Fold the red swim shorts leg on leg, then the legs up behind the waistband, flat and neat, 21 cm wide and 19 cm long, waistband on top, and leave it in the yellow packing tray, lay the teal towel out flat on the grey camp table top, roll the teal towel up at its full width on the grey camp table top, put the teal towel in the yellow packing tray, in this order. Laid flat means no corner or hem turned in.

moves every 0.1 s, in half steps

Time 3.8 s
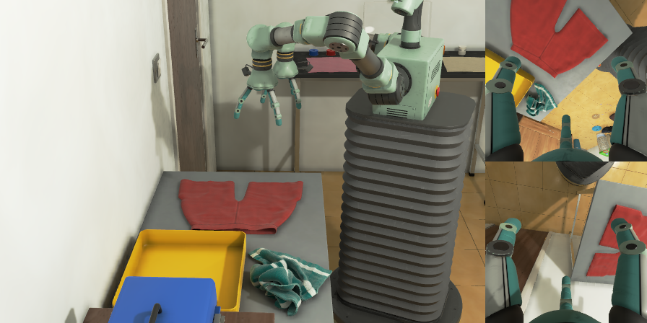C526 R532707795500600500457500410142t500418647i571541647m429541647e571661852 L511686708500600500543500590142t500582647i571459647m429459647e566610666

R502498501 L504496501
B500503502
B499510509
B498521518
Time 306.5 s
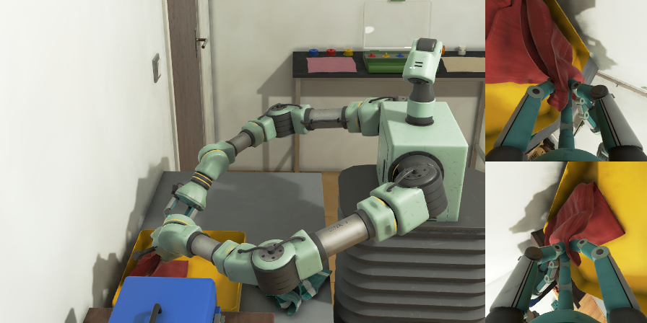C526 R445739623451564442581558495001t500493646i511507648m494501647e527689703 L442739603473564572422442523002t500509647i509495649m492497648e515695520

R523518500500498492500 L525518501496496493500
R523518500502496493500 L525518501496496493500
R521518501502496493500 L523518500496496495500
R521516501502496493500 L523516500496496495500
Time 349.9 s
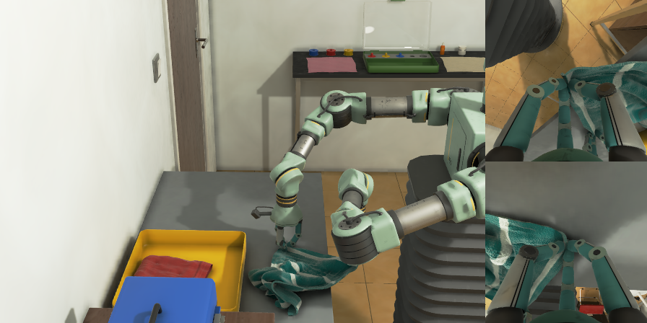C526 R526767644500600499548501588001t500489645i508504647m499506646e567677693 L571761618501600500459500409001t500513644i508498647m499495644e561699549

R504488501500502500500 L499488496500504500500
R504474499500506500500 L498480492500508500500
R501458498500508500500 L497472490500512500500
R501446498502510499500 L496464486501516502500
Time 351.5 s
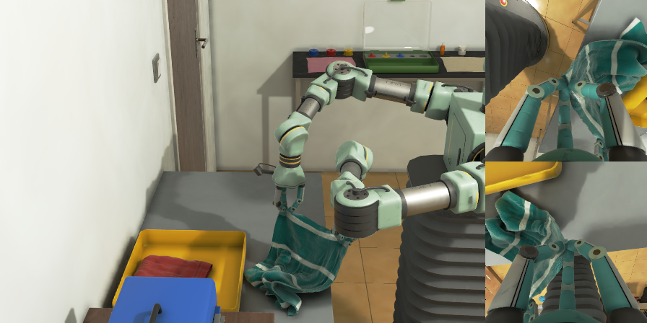C526 R526735644494600496571507571001t500489645i509504647m499505646e570655700 L563735607494600496430493429001t500513644i508498647m499496644e559674540

R507446502495516505500 L482444478493518506500
R507446504495516505500 L482444478495518505500
R507448502495516505500 L482444478495516505500
R507448502495518505500 L482444480495516505500
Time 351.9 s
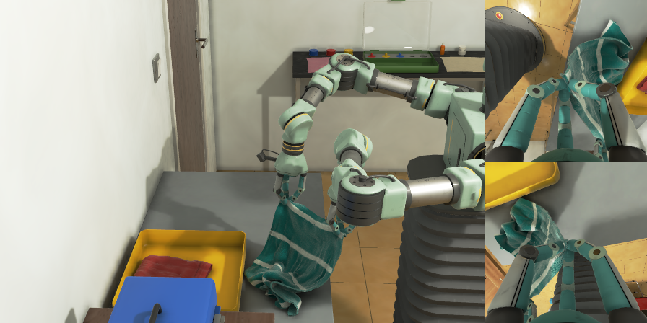C526 R527726644490599494577511563001t500489645i509504647m500505646e573650704 L560726603490599494423489437001t500513644i508498647m499496644e561665537

R507448502495518505500 L480444481495516505500
R507446504495518505500 L481444482495518505500
R507446504495516505500 L481444484495518505500
R507446504495518505500 L482444486493518506500
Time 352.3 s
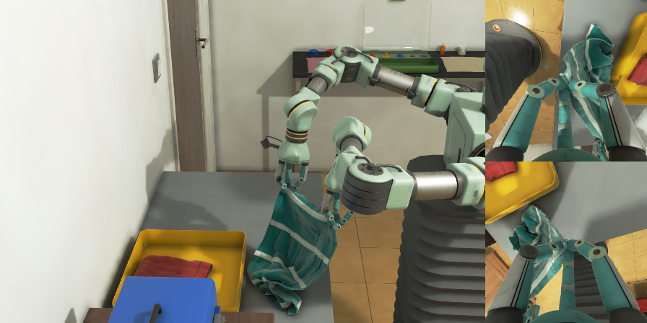C526 R528717645486599492583515554001t500489645i509503647m500505646e575645706 L556716600486599492417484446001t500513644i508498647m499496644e563656535

R507446504495518505500 L482444488494516508500
R509446504496518507500 L481444491496516507500
R509446502496516507500 L481444493496518507500
R509446502496518509500 L481444493496518509500
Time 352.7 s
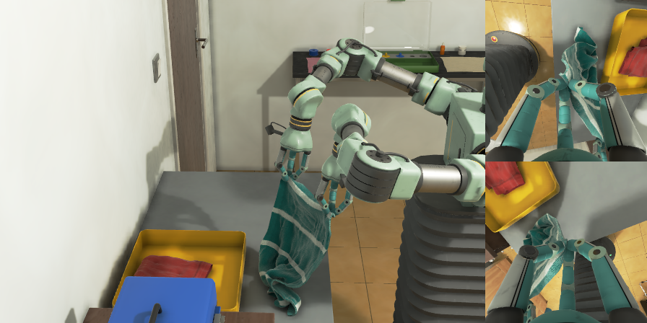C526 R528708645481598492587520544001t500489645i509503647m500505646e578640709 L552707598481598491413479456001t500513644i508498647m499496644e565648533

R509446504497518511500 L482444495497518513500
R511444503497520513500 L482444495498518515500
R513444503498518515500 L482444496498520515500
R513444503498518515500 L482446496495520514500
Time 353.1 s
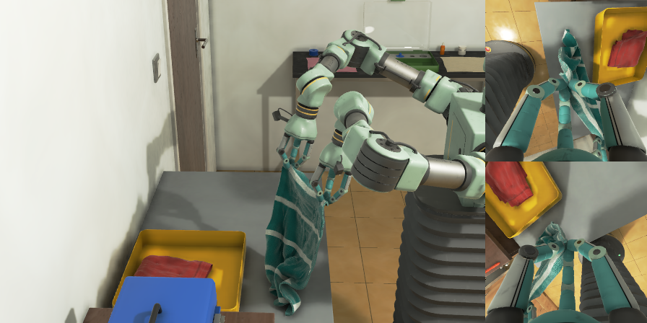C526 R530698645473596492590528534001t500489645i509503647m500505646e581634710 L548697597473596492410472466001t500513644i507498647m499496644e568641532

R514444505497518513500 L482446496495520514500
R512446505497520513500 L482444495497518513500
R514444505497520513500 L482444495498518515500
R515444502497520513500 L482444496498518515500
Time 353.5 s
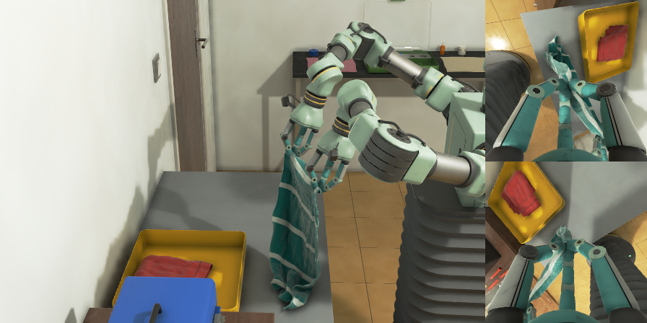C526 R531689646465593495591536523001t500489645i509503647m500505646e585628712 L544688596464593494410464477001t500513645i507498647m498496644e571635530

R515444502498518515500 L481444497498520515500
R516444504498518515500 L481444499497520513500
R516444504498518515500 L481444497497520513500
R518444504497520513500 L481444499498518515500
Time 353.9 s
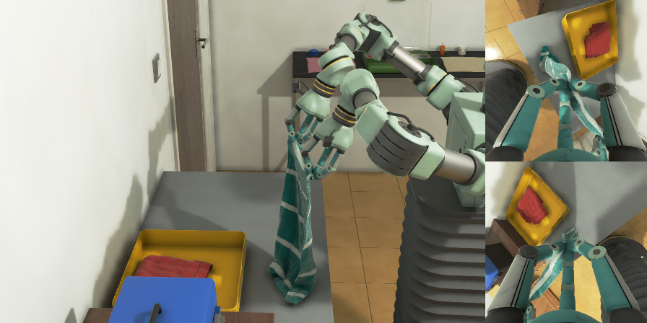C526 R533679647456590498589544512001t500489645i509503647m500505646e589622712 L540678596456590497411456488001t500513645i507498647m498496644e575630528

R518444504497520513500 L479444499498518515500
R518444504497520513500 L479444499498518515500
R518444504497518513500 L479444499497520513500
R518448504497518513500 L481446499497518513500
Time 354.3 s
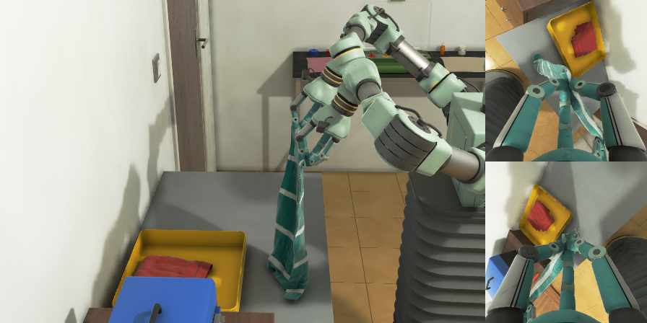C526 R535671647450586502586550502001t500489645i510503647m500505646e593616711 L536670596449586501414449497001t500513645i507498646m498496644e578627526

R518452504497516513500 L484452500497516513500
R514460505499512511500 L488462501497512511500
R509470504498510507500 L492470502498510509500
R507484502 L496482501
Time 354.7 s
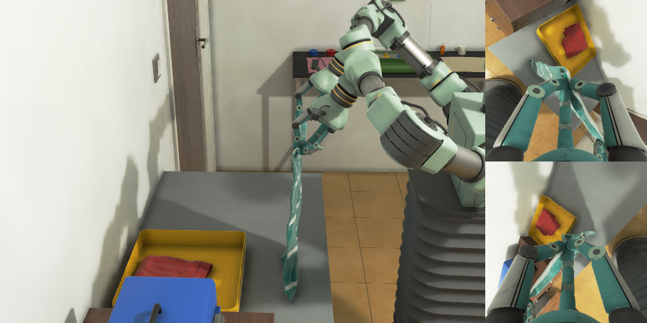C526 R538663648444583505582556493001t500489645i510503647m500505646e597612710 L533662596443582505418443507001t500514645i507498646m498496644e580625525

hold
Rm529478468
hold
hold
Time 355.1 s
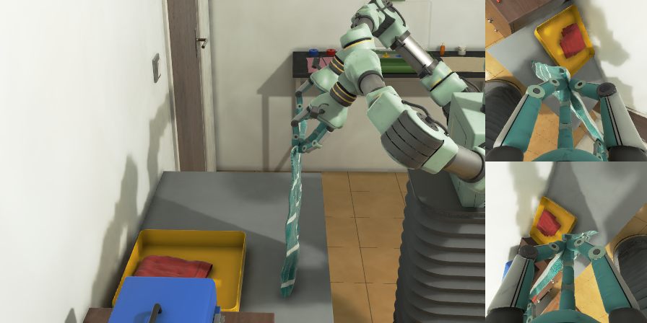C526 R538662648444582506582557492001t500489645i510503647m500505646e597612710 L532661596443582506419442508001t500514645i507498646m498497644e580625525

hold
hold
hold
hold
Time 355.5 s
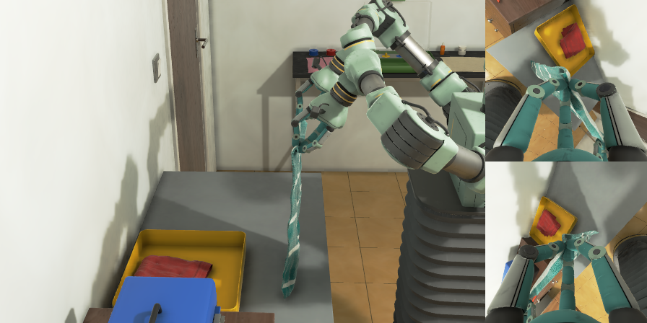C526 R538662648444582506582557492001t500489645i510503647m500505646e597612710 L532661596443582506419442508001t500514645i507498646m498497644e580625525

hold
hold
R502496501501500502500
hold
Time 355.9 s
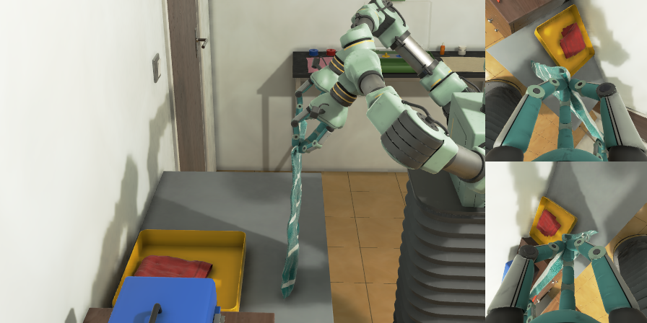C526 R538662648444582506582557492001t500489645i510503647m500505646e597612710 L532661596443582506419442508001t500514645i507498646m498497644e580625525

hold
hold
hold
hold
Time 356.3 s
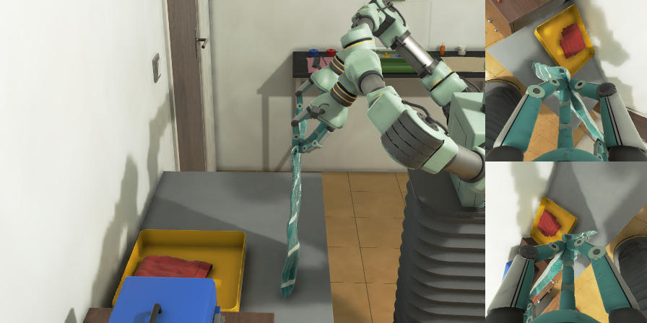C526 R538662648443582506582557492001t500489645i510503647m500505646e597612710 L532661596443582506419442508001t500514645i507498646m498497644e580625525

hold
hold
hold
hold
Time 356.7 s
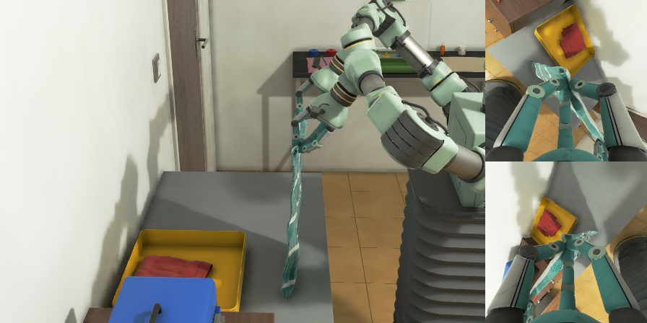C526 R538662648443582506582557492001t500489645i510503647m500505646e597612710 L532661596443582506419442508001t500514645i507498646m498496644e580625525

hold
hold
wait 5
L502496501
R502492501e499492498 L502490501e499492502
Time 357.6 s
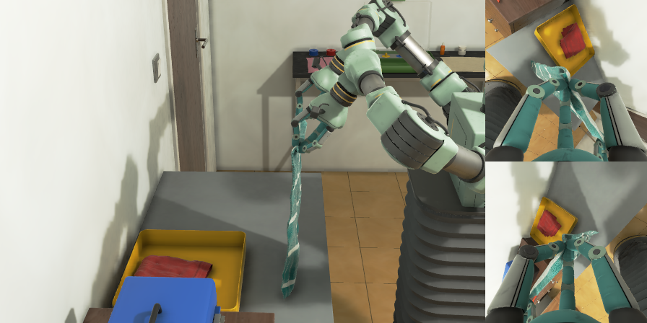C526 R538662648443582506582557492001t500489645i510503647m500505646e597612710 L532661596443582506419442508001t500514645i507498646m498496644e580625525

R502478501e499478498 L502476501e499478502
R502456501e499460498 L502456501e499460502
R504440501e499450498 L504440501e499448502
R504434501e499446498 L504434501e499444504
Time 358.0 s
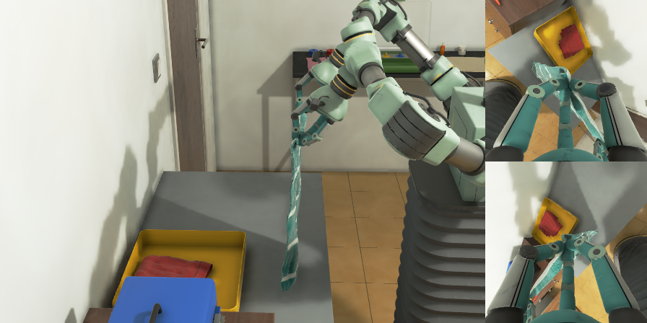C526 R538656648443582506582557492001t500489645i510503647m500505646e598605710 L532655596443582506419442508001t500514645i507498646m498496644e581619525

R504440501e498448499 L502438501e499446502
R502446501e496452499 L502446501e497450503
R502460501e492458500 L502460501e494458500
Re492474500
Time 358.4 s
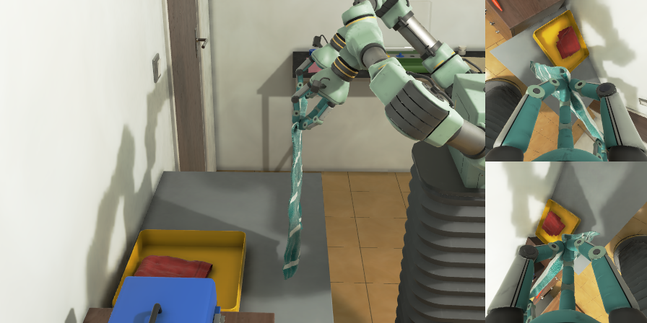C526 R538646648443582506582557492001t500489645i510503647m500505646e598596710 L532645596443582506419442508001t500514645i507498646m498496644e581609525

R502492501
hold
hold
hold
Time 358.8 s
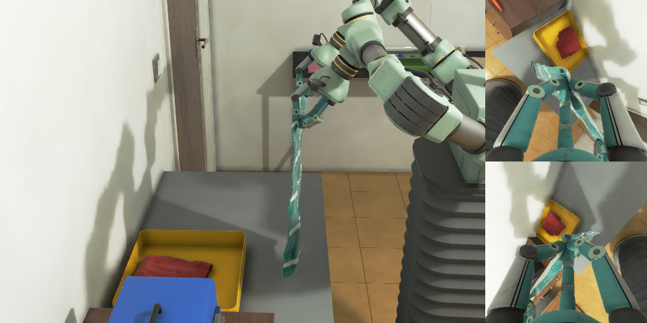C526 R538646648443582506582557492001t500489645i510503647m500505646e597594710 L532645596443582506419442508001t500514645i507498646m498496644e581608525

hold
hold
B501497500
B506491500
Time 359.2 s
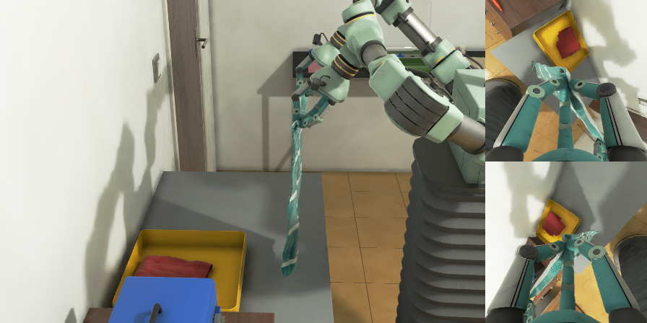C526 R538645648443582506582557492001t500489645i510503647m500505646e597594710 L532645596443582506419442508001t500514645i507498646m498496644e581608525

L501496504 B512481501
B518472501
B523463501
B527456501
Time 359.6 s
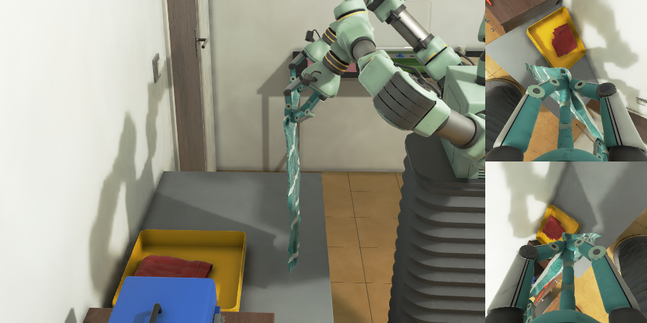C526 R532645659443582506582557492001t500489645i510503647m500505646e591595722 L527645606443582506419442507001t500514645i507498646m498496644e574608537

B531449502
B534445502
L507496496500500500500 B536442502
B536441501
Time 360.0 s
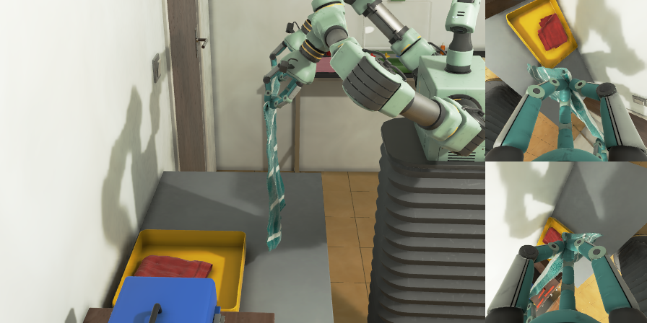C526 R520645683443582505582557493001t500489645i510503647m500505646e579595745 L515645630443582505419442507001t500514645i507498646m498496644e564608560

B536442501
B535444502
B533447502
L504496499 B530452501
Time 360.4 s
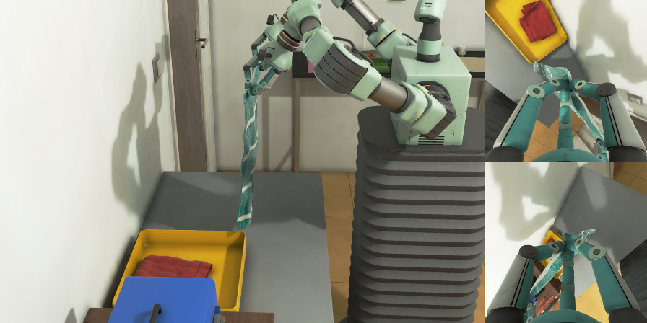C526 R507646707443582505582557493001t500489645i510503647m500505646e566594769 L502645655443582505418443507001t500514645i507498646m498496644e552608584

B526459501
B521467501
L506496490 B515476501
B509485500
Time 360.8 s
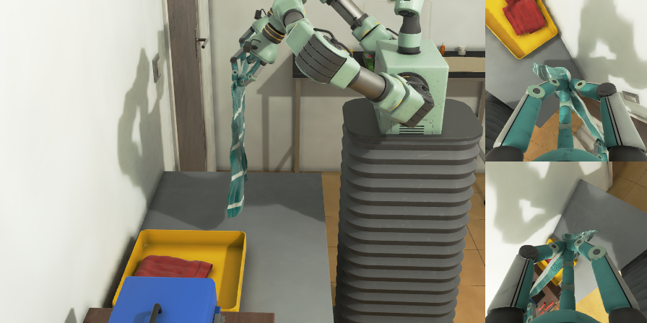C526 R499646723443582505582557493001t500489645i510503647m500505646e558594784 L494645671443582504418443507001t500514645i507498646m498496644e544608599

hold
hold
hold
hold
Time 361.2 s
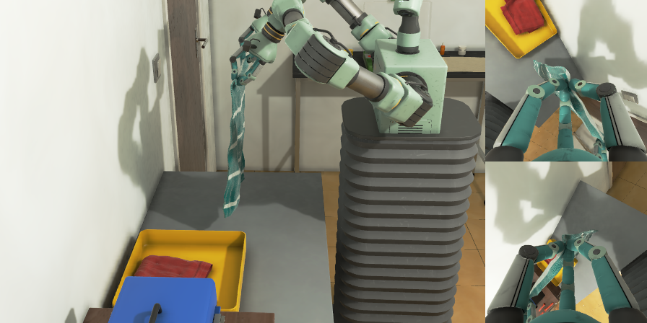C526 R499645723443582505582557493001t500489645i510503647m500505646e558594786 L494644671443582505418443506001t500514645i507498646m498496644e544608600

hold
hold
hold
hold
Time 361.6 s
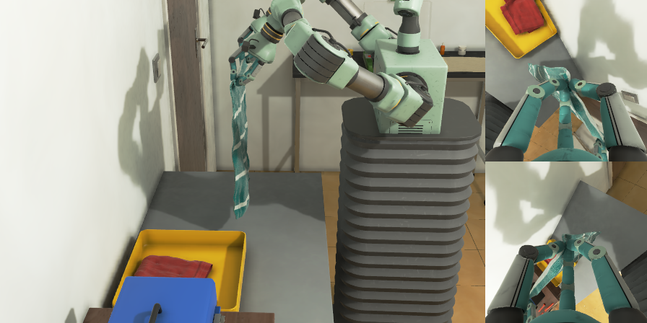C526 R498646724443582505582557493001t500489645i510503647m500505646e557594786 L493645671443582505418443507001t500514645i507498646m498496644e543608601

hold
hold
hold
hold
